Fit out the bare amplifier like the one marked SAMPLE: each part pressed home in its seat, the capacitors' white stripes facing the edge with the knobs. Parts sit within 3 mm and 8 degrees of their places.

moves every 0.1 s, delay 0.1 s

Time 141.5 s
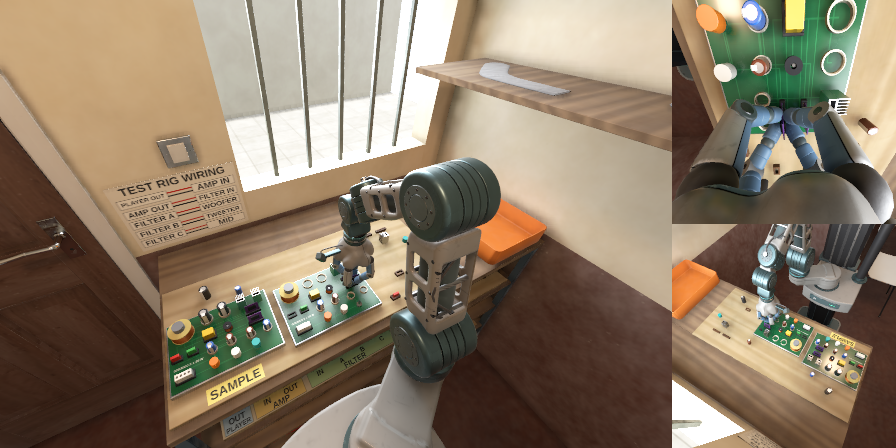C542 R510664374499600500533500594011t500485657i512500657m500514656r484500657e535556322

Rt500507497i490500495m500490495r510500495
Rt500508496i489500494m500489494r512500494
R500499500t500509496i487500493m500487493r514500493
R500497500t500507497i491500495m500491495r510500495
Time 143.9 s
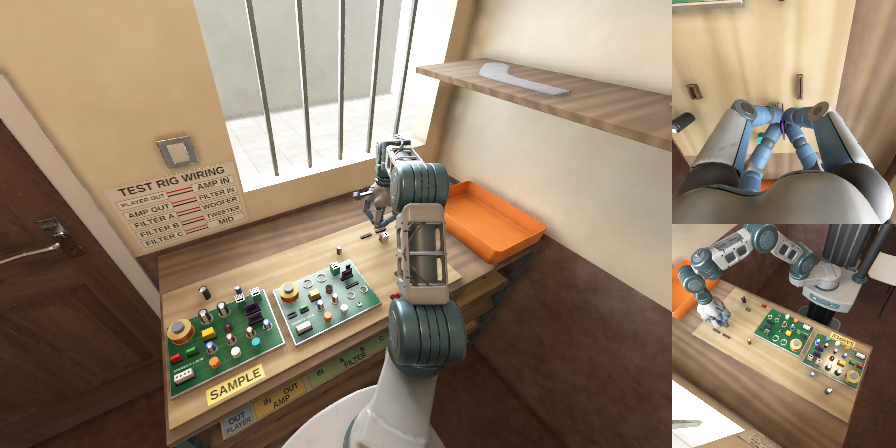C542 R539660434499600498535502594011t500485657i512500657m500515656r484500657e538584366

R507509516
hold
Rt500508496i489501494m500489494r512501493
Rt500506497i492501496m500491496r510501495
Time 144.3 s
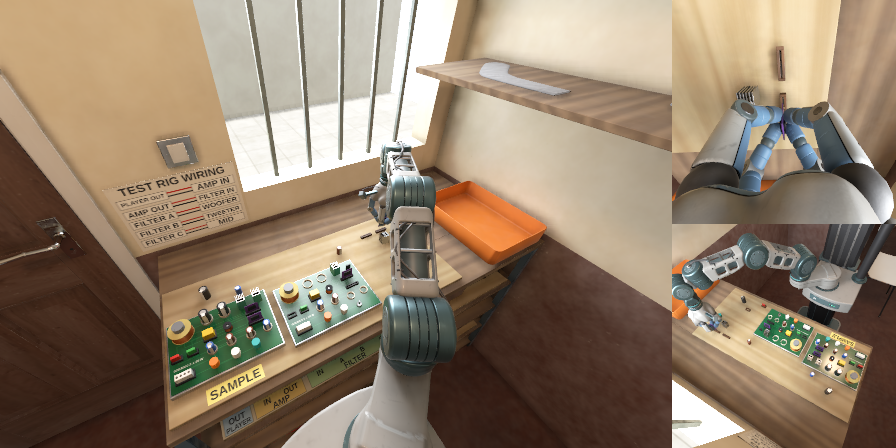C542 R542664441499600499535501594011t500485657i512500657m500515656r484500657e538589370

Ri492501496r510501495
Ri492501496r510501495
R500501500t500507497i491501495r510501495
R500505500501500501500
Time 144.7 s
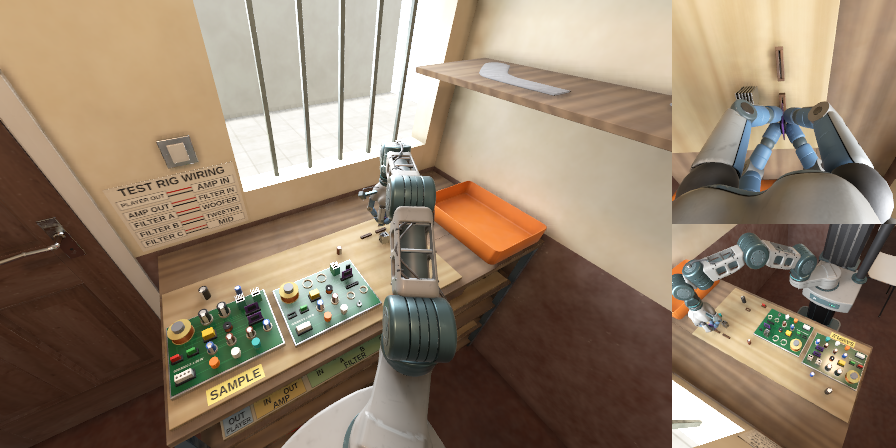C542 R542664441499600500535500594011t500484657i512500657m500515657r484500657e538589369

R500509499
R500507499501501501500
R500504500
R500502501
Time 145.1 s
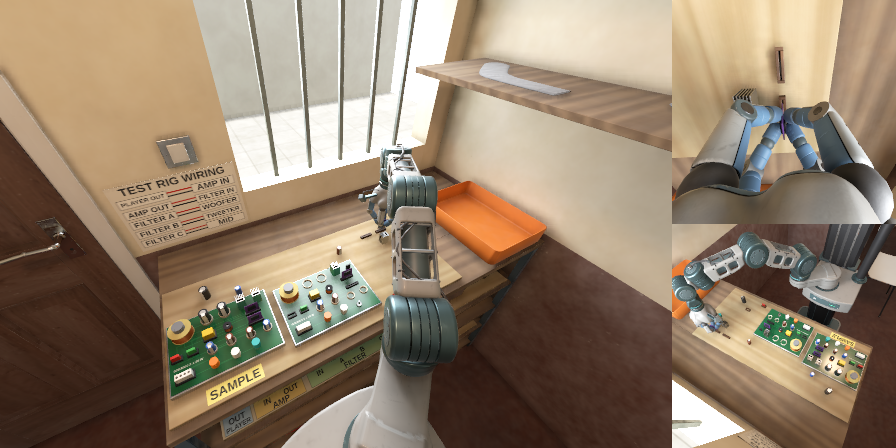C542 R541667441498600501536500593011t500484657i512500657m500515657r484500657e539589369

R500502500
R500503500t500508496i490501494m499489494r512501494
Rt500509496i489501494m499488494r513501494
Rt500510495i487501493m499487493r514501493
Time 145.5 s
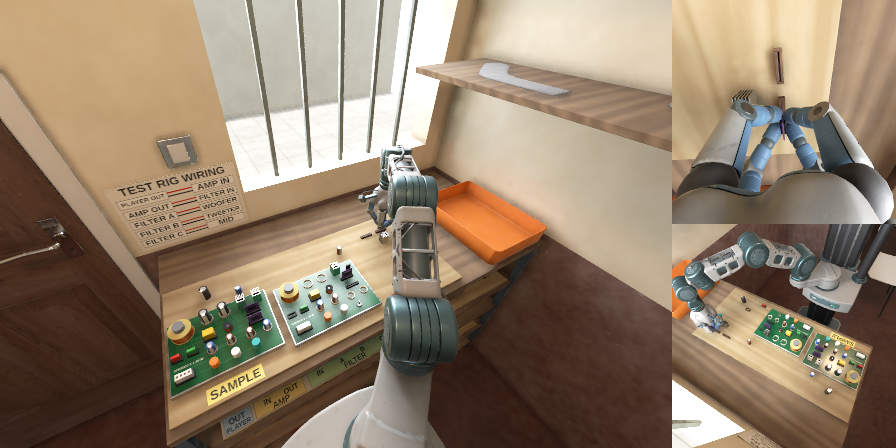C542 R541667441498600501536500593011t500484657i512500657m500515656r484500657e539589369

R500503501i487501493r514501492
Ri487501493r514501492
Ri487501493r514501493
R501503500
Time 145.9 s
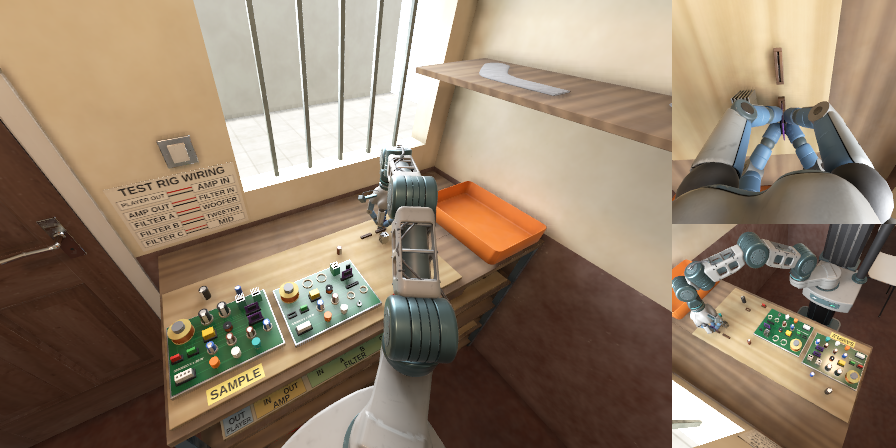C542 R541667441498600501536500593011t500485657i512500656m500514656r484500656e539589369

hold
hold
R500498500t500508496i490501495m499489494r512501494
R500494500t500507497i492501496m499491496r510501495
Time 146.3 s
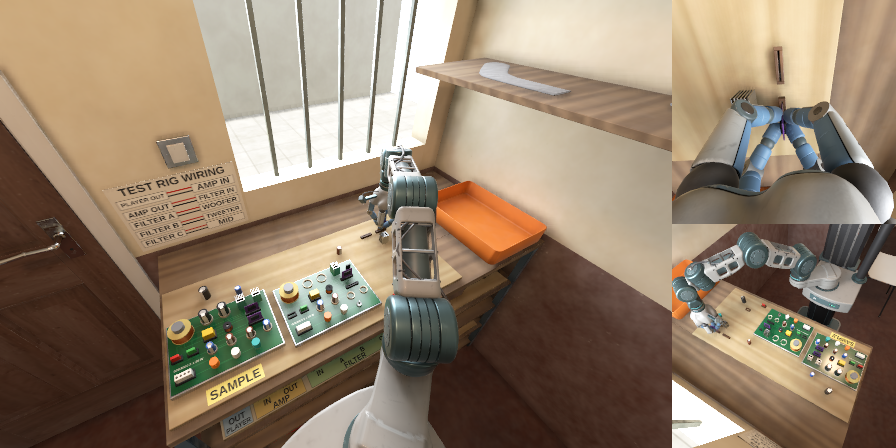C542 R542668440498600501536500593011t500485657i512500656m500514656r484500657e539589369

Ri492501496m499491496r510501495
Ri492501496m499491496r510501495
Ri492501496m499491495r510501495
hold
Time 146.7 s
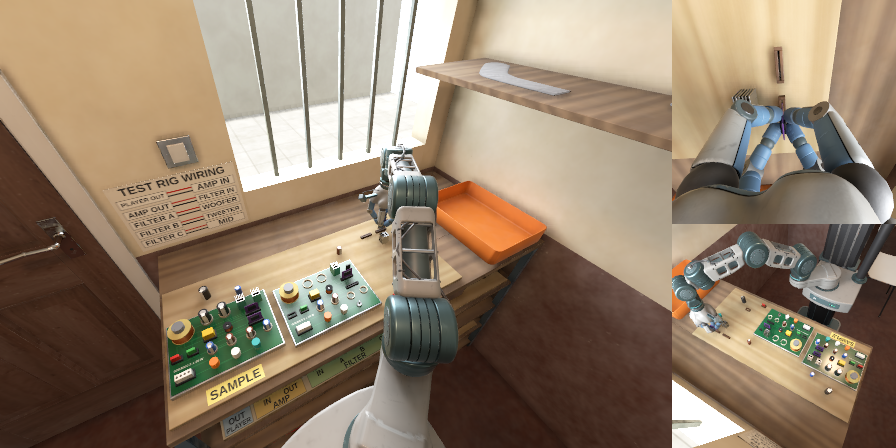C542 R542666441498600501536500593011t500484657i512500657m500515657r483500657e539589369

hold
hold
R499500501
hold
R499502500
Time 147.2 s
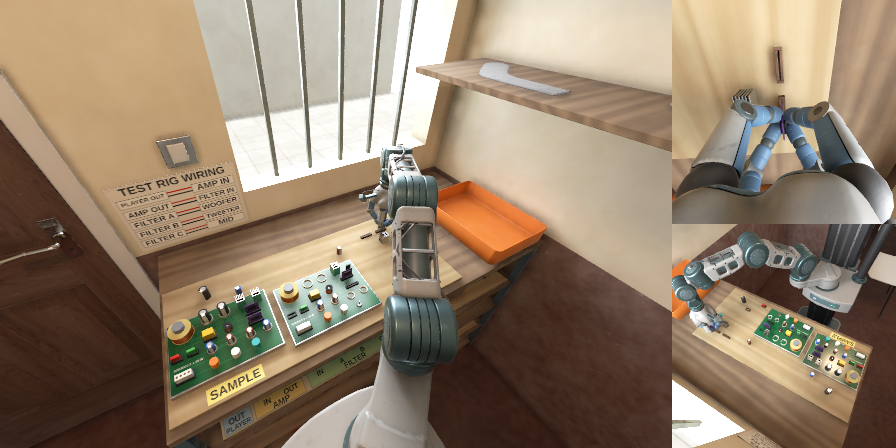C542 R541666441498600501536500593011t500484657i512500657m500515656r483500657e539589369

hold
R500502500
R500503500
R501503500i491501495m499490495r510501495
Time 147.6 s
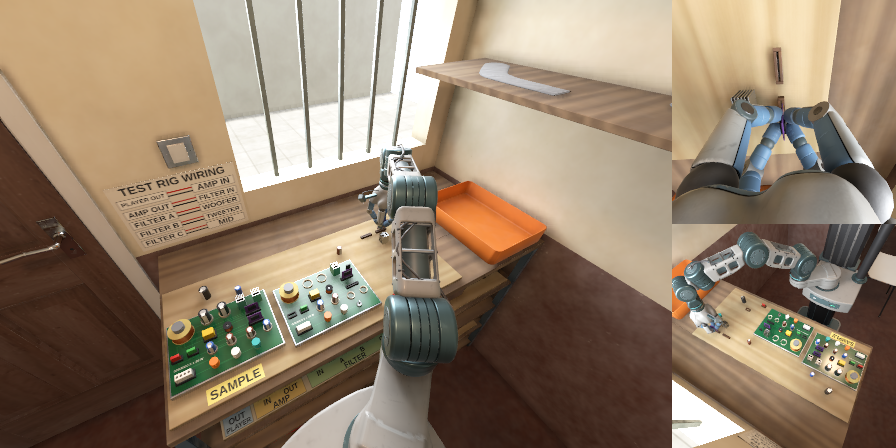C542 R541667441498600501536500593011t500484657i512500657m500515656r484500656e539589369

R501503500t500509496i489501495m499489495r512501495
Rt500510495i488501493m499488493r513501493
Ri487501493m499487493r514501493
Ri488501493m499487493r514501493
Ri488501493m499487494r514501493
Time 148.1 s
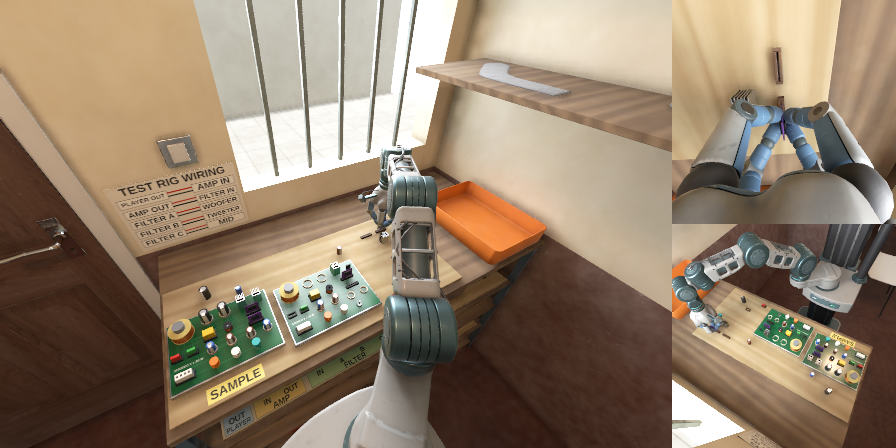C542 R541667441498600501536499593011t500485657i512500656m500514656r484500656e539589369

R500502500i488501493m499487494r514501493
R500499500
R501498500
Rt500509496i490501495m499489494r512501494
R500499500t500507496i492501496m499491495r510501495
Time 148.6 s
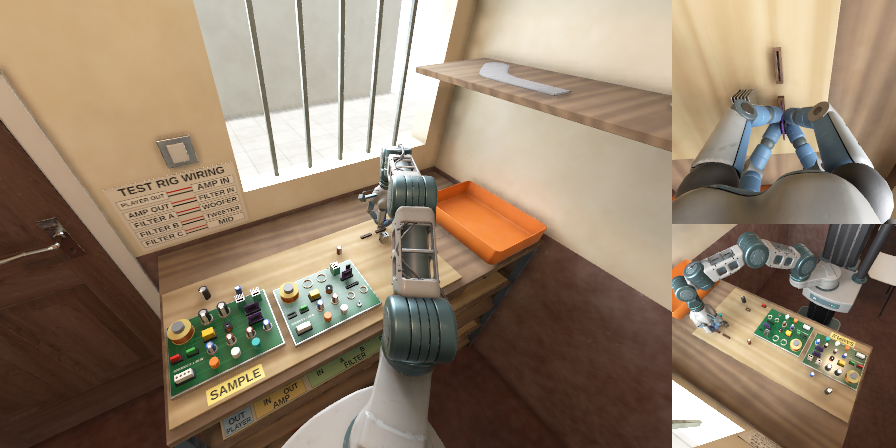C542 R541666441498600501536500593011t500485657i512500656m500514656r484500657e539589369

Ri492501496m499491495r510501495
Rt500507497i492501496m499491496r510501496
Ri492501496m499491496r510501496
R500500499i492501496m499491495r510501495
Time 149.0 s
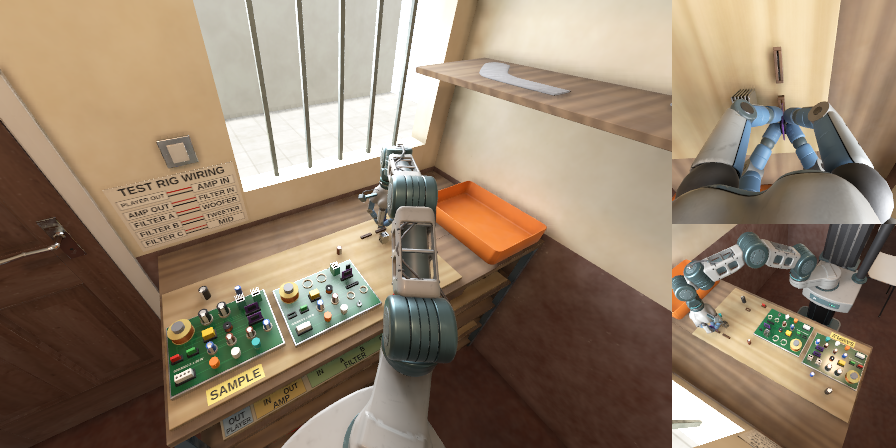C542 R541666441498600501536500593011t500484657i512500657m500515657r483500657e539589369

Ri492501496m499491495r510501495
R501501499i492501496m499491495r510501495
Ri492501496m499491496r510501495
R500502500i492501496m499491496r510501495
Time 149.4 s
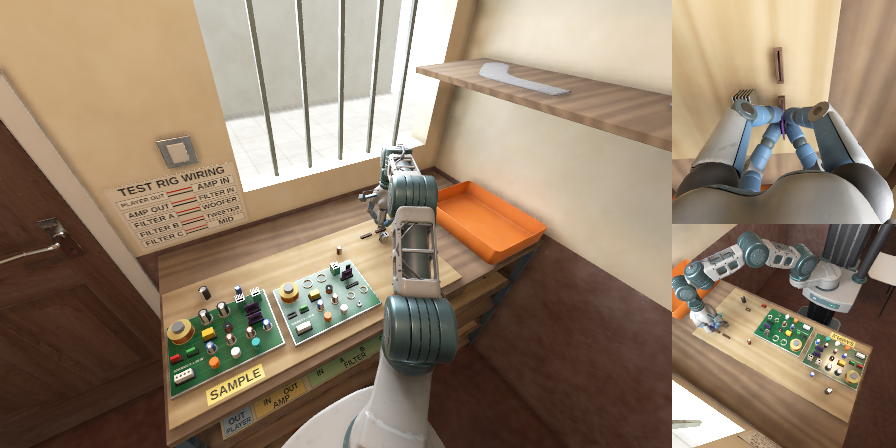C542 R542667441498600501536500593011t500484657i512500657m500515656r483500657e539588369

R500503500i492501496m499491496r510501495
R500503500i492501496m499491495r510501495
R500503500t500508496i490501495m499490495r511501494
R500503500t500509495i489502494m499488494r513501493
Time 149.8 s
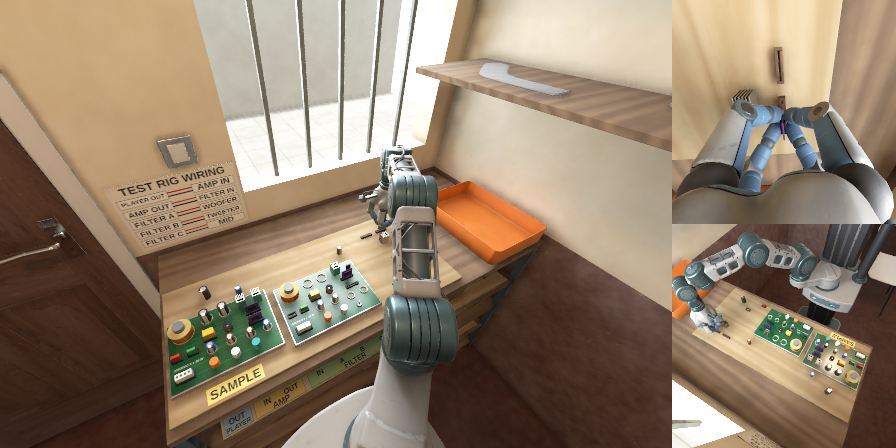C542 R542667441498600501536500593011t500484657i512500657m500515656r484500657e539589369

Rt500510494i487502493m499487493r514501492
Rt500510495i488502493m499487493r514502493
Ri488502493m499487493r514502493
Ri488502493m499487493r514502493
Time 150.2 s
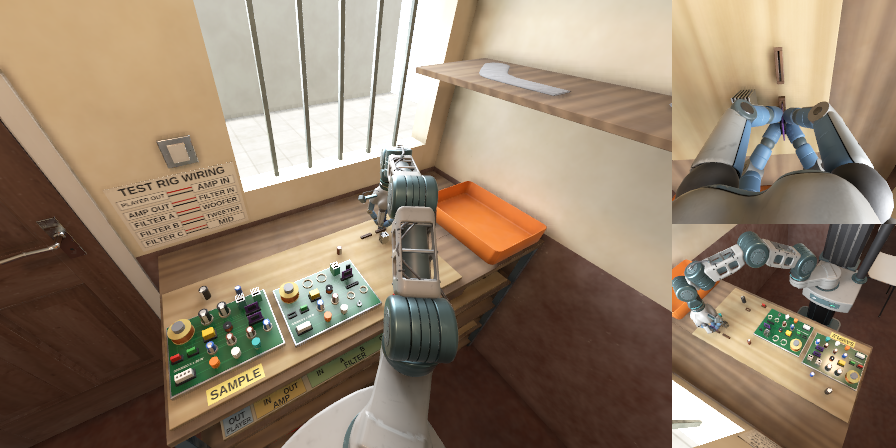C542 R542667441498600501536500593010t500485656i512500657m500514656r484500656e539589369

R500500500t500509496i490502495m499489495r512502494
R500496500t500507497i493501496m499491496r510501495e503501498
R500495500i493502496m499491496r510501495
Ri492502496m499491495r510502495
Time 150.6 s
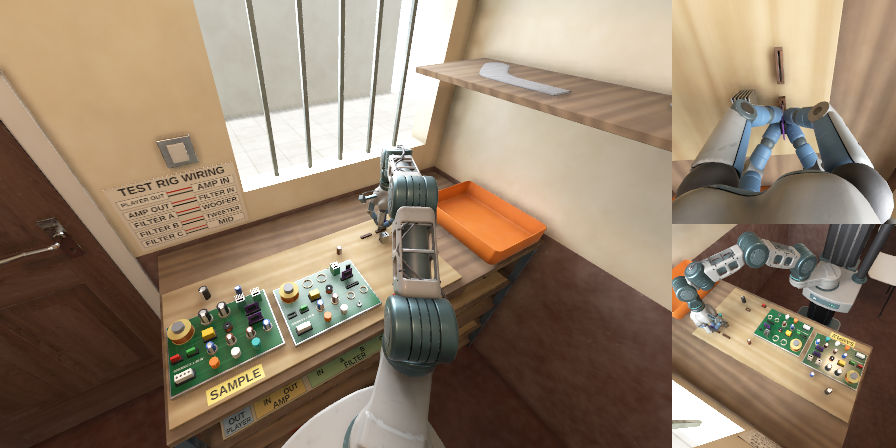C542 R542667440498600501536500593011t500485657i512500657m500515657r484500657e539589369

Ri492502496m499491495r510502495
Ri492502496m499491495r510502495
Ri492502496m499491495r510502495
Ri492502496m499491495r510502495
Ri492502496m499491495r510502495
R500500501i492502496m499491496r510502495
